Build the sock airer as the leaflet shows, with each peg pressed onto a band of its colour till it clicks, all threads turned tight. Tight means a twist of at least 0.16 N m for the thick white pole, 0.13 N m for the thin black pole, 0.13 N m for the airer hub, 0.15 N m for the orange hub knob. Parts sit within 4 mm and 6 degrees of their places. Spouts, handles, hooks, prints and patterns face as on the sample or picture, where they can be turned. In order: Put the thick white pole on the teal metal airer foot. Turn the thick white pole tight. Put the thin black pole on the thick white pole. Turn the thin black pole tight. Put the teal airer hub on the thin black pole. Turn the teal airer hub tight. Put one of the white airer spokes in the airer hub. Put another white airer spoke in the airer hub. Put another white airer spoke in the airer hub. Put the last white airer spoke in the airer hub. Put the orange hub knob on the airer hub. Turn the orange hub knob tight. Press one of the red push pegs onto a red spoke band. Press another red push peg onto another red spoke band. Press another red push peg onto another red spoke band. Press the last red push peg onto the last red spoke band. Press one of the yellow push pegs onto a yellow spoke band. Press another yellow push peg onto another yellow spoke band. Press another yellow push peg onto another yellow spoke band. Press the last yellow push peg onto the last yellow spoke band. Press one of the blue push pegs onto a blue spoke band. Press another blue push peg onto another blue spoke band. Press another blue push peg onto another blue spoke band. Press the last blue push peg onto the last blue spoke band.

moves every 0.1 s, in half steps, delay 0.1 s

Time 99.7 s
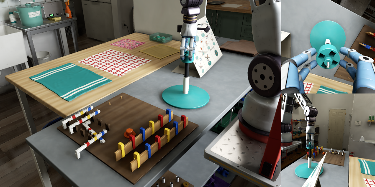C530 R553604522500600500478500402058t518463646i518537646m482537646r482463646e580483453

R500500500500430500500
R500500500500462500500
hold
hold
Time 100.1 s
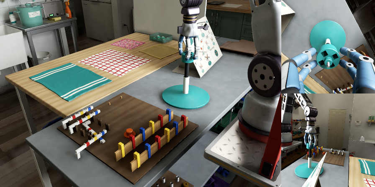C530 R553604522500600500521500402058t518463646i518537646m482537646r482463646e580483454

R500500500500500500500
hold
Rt500501500i500498500m500498500r500502500
R500500500500504500500t500505500i500495500m500495500r500505500
R500500500500510500500t500508500i500492500m500492500r500508500
R500500500500524500500i500495500m500495500r500505500
R500500500500544500500t500505500i500495500m500495500r500505500
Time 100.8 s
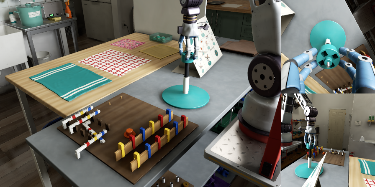C530 R553604522500600500518500402050t518467646i518533646m482533646r482467646e580483454

R500500500500574500500t500504500i500501500m500495500r500499500
R500500500500600500500t500513497i500481495m500481495r500519495
R500500500499614499500t500525490i500463485m500464485r500537485
R499500501499618499500t500534484i500452475m500454475r500548475
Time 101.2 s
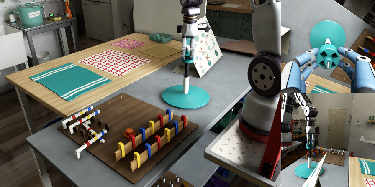C530 R553604522499600500469500405042t518472647i518530646m482529647r482470646e580483453

R499500501500618497500t500530487i500457479m500458479r500543479
R500498500501616499500t500527489i500460482m500461482r500539482
R500498500500616500500t499524490i500463484m500464484r500537484
R500498500500618500500t499523491i500465485m500466485r500535485
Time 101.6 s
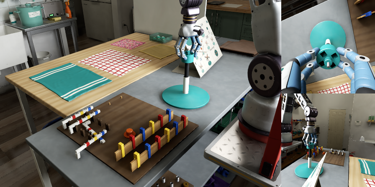C530 R553605522500600500404500471039t519474646i518528646m482527646r482472646e580483454

R500498500499618499500t499522492i500466487m500467487r500533487
R500498500499616499500i500467487m500468487
R499498501499616499500t499521492
R500498500499618499500r500532487
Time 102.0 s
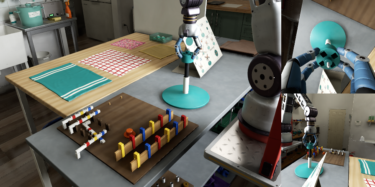C530 R553605522500600500415500552039t519473646i518528646m482527646r482472646e580483454

R500498500499618499500
R500498500500616500500
R500498500499616499500
R500498500499618499500
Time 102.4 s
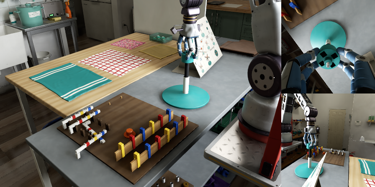C530 R553605522499600500473500596039t519473646i518528646m482527646r482472646e580483454

R500498500499618499500
R500498500499616499500
R500498500499616499500
R500498500500618500500
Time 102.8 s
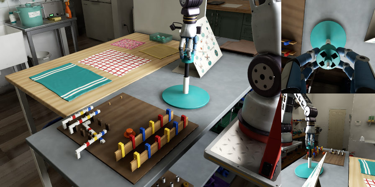C530 R553605522500600500554500584039t519473646i518528646m482527646r482472646e580483454

R500498500500618500500
R500498500500618500500
R500498500500616500500
R500498500499616501500
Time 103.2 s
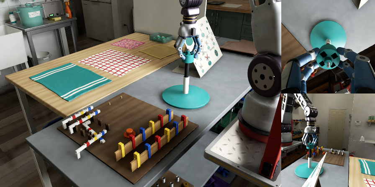C530 R553605522500600500599500515039t519473646i518528646m482527646r482472646e580483454

R500498500499618501500
R500498500499614499500
R500498500499594499500
R500498500500570500500
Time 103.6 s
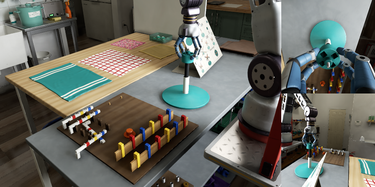C530 R553605522500600500577500436039t519473646i518528646m482527646r482472646e580483454

R500498500500538500500
hold
R500498500500502500500
hold
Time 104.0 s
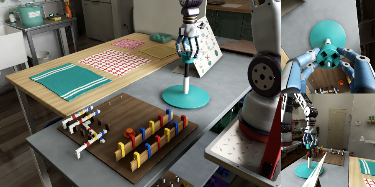C530 R553605522500600500553500415039t519473646i518528646m482527646r482472646e580483454

hold
R500498500500496500500t500517494i501474491m501475491r501526491
R500498500500494500500t500506499i500491498m500491498r500509498
R500498500500492500500t500499500i500500501m500500501r500500501
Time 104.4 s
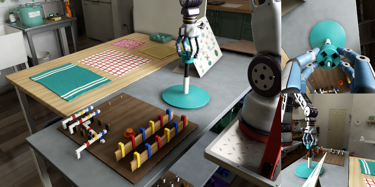C530 R553605522500600500554500416040t519473646i518529646m482527646r482472646e580483454

R500498500500492500500i500501500m500501500r500499500
R500500500500492500500
R500500500500488500500t500500499i500500499m500500499r500500499
R500500500501470501500t500497500i500502500m500502500r500498500
